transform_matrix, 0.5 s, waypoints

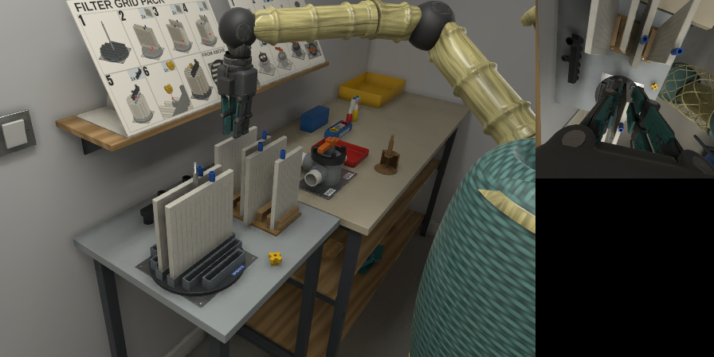R 703 142 325, 1 0 -100, -96 -29 -1, 20. Camera -89 699 734, 66 -56 -49, -62 -78 6
matrix: 0.295 -0.956 0.006 0.703 -0.956 -0.295 0.004 0.142 -0.002 -0.007 -1.000 0.325; gripper: 0.020

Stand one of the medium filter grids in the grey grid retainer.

matrix: 0.294 -0.956 0.003 0.731 -0.956 -0.294 -0.001 0.022 0.002 -0.002 -1.000 0.302
